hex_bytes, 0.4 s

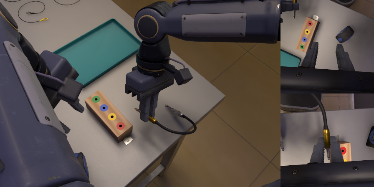R 40 553 271, -2 90 -44, -72 -32 -61, 11. L -110 425 201, 27 96 2, -49 15 -86, 34. Camera 1499, 4 86 51, 100 -4 0

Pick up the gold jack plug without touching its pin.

7AA87A6E45A3989A59FFF778755801930900585B0E
